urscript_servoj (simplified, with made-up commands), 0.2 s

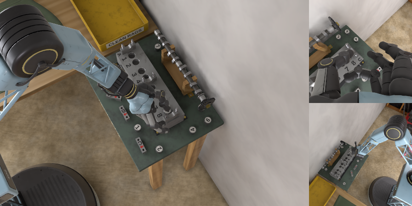R joints 3 44 8 119 72 -38 63, 730 -95 999, 43 -49 -76, -76 -65 -1, 40, tips 0 -33 176, 30 60 178, 0 30 178, -30 -25 119. Torso joints 670. Base. Camera 457 -496 2252, 20 34 -92, 85 -53 -1
servoj([0.0520, 0.7766, 0.1468, 2.0807, 1.2632, -0.6613, 1.1012])
rq_move(188)
set_thumb([0.000, -0.033, 0.176])
set_index([0.030, 0.060, 0.178])
set_middle([0.000, 0.030, 0.178])
set_ring([-0.030, -0.025, 0.119])
set_torso([0.670])
set_base([0.000, 0.000, 0.0000])

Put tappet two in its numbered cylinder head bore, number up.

servoj([0.1211, 0.7411, 0.1572, 2.1782, 0.9430, -0.6472, 1.2273])
set_index([0.030, 0.061, 0.178])
set_middle([0.000, 0.031, 0.179])
set_base([0.000, 0.000, -0.0003])
